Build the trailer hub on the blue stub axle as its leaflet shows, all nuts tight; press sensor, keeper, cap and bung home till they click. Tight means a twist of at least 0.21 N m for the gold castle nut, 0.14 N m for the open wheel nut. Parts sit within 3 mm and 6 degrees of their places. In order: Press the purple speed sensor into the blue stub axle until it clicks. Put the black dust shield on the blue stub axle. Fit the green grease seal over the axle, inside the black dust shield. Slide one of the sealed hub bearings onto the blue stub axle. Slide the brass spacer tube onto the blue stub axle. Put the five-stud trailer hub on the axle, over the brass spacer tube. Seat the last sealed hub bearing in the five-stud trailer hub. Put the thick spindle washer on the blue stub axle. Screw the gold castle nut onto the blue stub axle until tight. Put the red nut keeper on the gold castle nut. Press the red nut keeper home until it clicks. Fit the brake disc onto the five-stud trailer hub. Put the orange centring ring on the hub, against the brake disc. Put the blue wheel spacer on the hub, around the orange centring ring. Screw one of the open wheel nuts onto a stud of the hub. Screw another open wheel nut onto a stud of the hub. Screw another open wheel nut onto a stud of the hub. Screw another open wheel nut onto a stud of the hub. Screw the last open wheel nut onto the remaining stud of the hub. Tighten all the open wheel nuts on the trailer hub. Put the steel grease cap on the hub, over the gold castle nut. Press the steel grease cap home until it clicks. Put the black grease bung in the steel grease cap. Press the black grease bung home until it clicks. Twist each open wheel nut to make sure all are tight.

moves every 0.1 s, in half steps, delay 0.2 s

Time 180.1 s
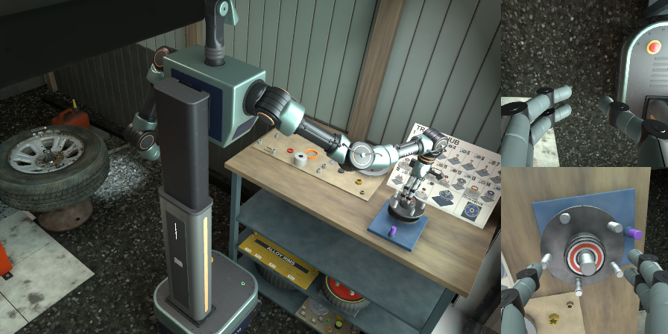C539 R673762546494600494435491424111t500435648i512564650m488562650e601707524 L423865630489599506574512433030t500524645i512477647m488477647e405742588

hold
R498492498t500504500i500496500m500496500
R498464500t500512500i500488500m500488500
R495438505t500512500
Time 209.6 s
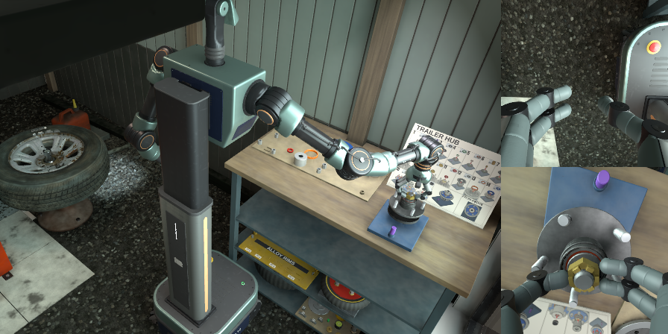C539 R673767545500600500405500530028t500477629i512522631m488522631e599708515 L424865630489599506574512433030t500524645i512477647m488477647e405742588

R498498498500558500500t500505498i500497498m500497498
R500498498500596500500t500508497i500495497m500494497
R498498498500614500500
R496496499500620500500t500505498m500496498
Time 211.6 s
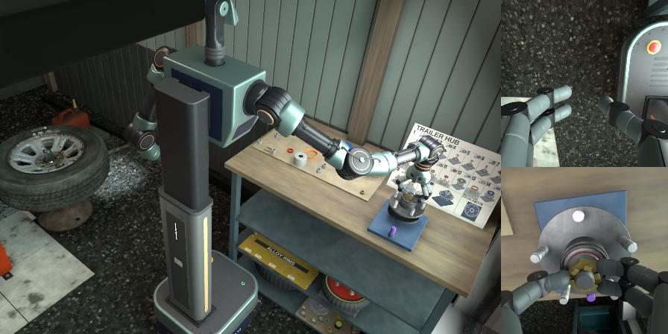C539 R673767545500600500570500429024t500478629i512519630m488519630e599708516 L423865630489599506574512433030t500524645i512477647m488477647e405742588

R498498500500620500500
R498498500500622500500
R498498500500622500500
R498498500498612500500
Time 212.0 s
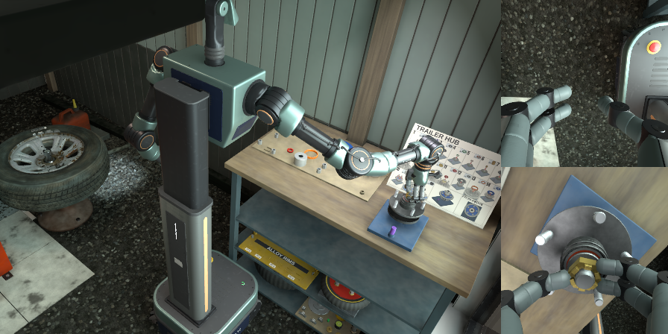C539 R673767545499600500492500400024t500478629i512519631m488519631e599708516 L423865630489599506574512433030t500524645i512477647m488477647e405742588

R498498500498574500500
Rt500507497i500493497m500493497
Rt500506497i500494497m500494497
hold
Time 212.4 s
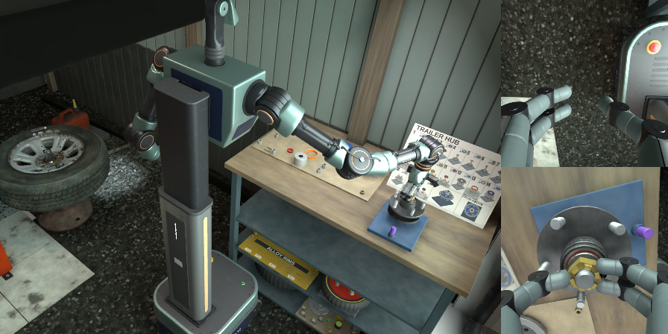C539 R673767545499600500426499432024t500478629i512519631m488519631e599708516 L423865630489599506574512433030t500524645i512477647m488477647e405742588

Rt500504498i500495498m500496498
Rt500502499i500498499m500499499
Rt500499500i500501500m500501500
Rt500498500i500502500m500502500
Rt500496500i500503500m500504500
Rt500495500i500504500m500505500
R498498498t500497500i500505500m500506500
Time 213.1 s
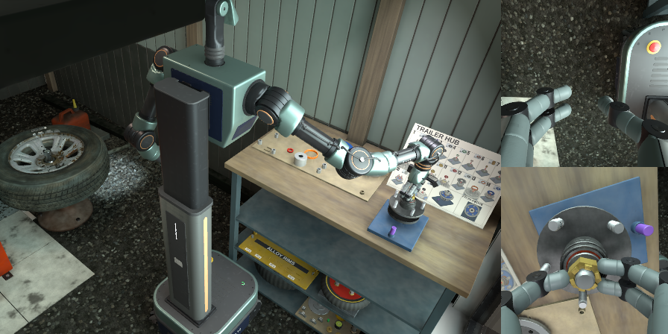C539 R673767545499600500425499433027t500476629i512521631m488520631e599708516 L423865630489599506574512433030t500524645i512477647m488477647e405742588

hold
hold
hold
R496496501500498498500
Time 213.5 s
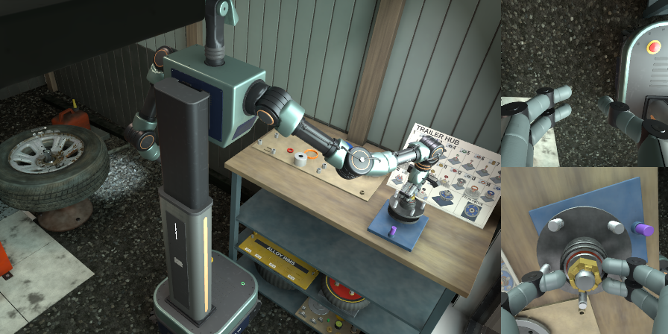C539 R673767545499600500425499433036t500473629i512526631m488526631e599708516 L423865630489599506574512433030t500524645i512477647m488477647e405742588

R496496501500478500500m500500499
R498498498500454500500
R498498500502422500500
R496498501502398500500
R496496499500388500500
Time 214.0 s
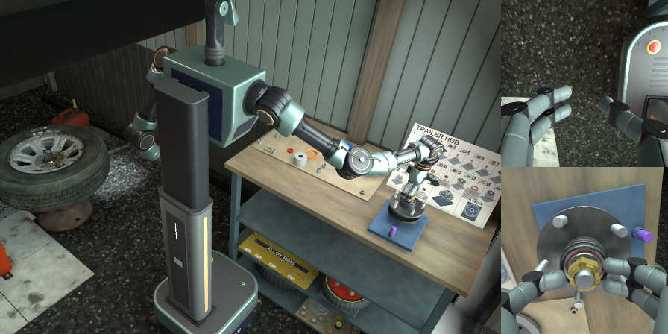C539 R673767545499600500437499422037t500473629i512526631m488526630e599708516 L423865630489599506574512433030t500524645i512477647m488477647e405742588

R496496499500386498500
R498496500500384500500
R498496500500382500500
R498498500500384500500
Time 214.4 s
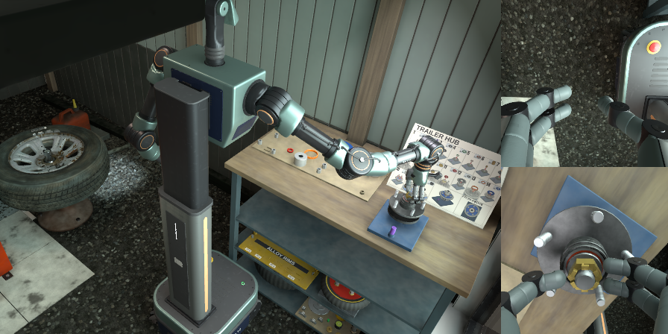C539 R673767545500600500509500400037t500473629i512526631m488526630e599708516 L423865630489599506574512433030t500524645i512477647m488477647e405742588

R496498499500384500500
R496498499502386500500
R498496498502382500500
R498496498500384500500
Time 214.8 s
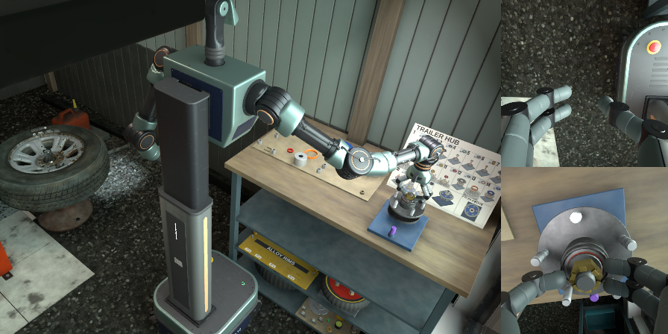C539 R673767545500600499580500440037t500473629i512526631m488526630e599708516 L423865630489599506574512433030t500524645i512477647m488477647e405742588

R498496500500384500500
R496498501500384500500
R498496500502382500500
R498496498500382500500
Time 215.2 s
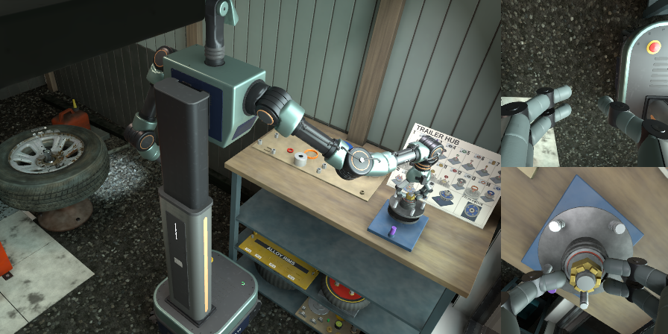C539 R673767545500600500598500519037t500473629i512526631m488526630e599708516 L423865630489599506574512433030t500524645i512477647m488477647e405742588

R498496498500384498500
R496498501500382500500
R498496500500386500500
R498498500500384500500
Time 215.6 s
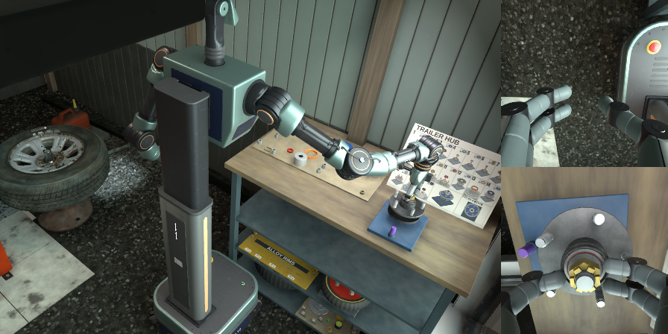C539 R673767545500600500550500587037t500473629i512526631m488526630e599708515 L423865630489599506574512433030t500524645i512477647m488477647e405742588

R498496498502384500500
R496498499500384500500
R498496498500382500500
R496498501500384500500
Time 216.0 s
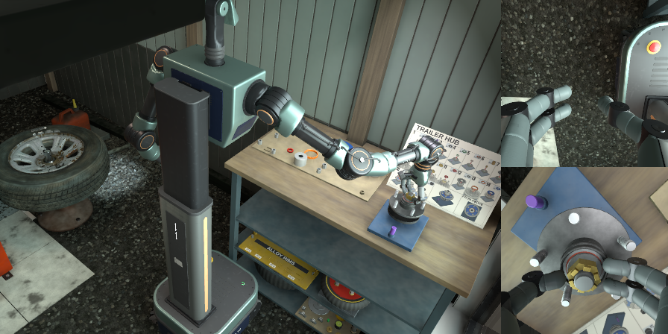C539 R673767545500600500471500596037t500473629i512526631m488526630e599708515 L423865630489599506574512433030t500524645i512477647m488477647e405742588

R498496500500392500500
R498498500500430500500
hold
R496498501500496500500
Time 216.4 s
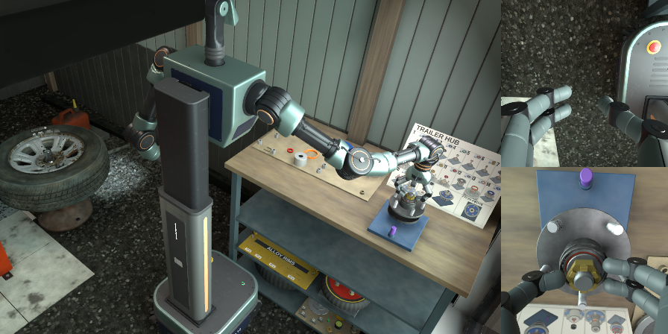C539 R673767545500600500410500543037t500473629i512526631m488526630e599708516 L423865630489599506574512433030t500524645i512477647m488477647e405742588

hold
R498496498500496498500t500504500i500495499m500496500
R498496498502474498500t500505500m500495500
R498496498502454500500i500495500
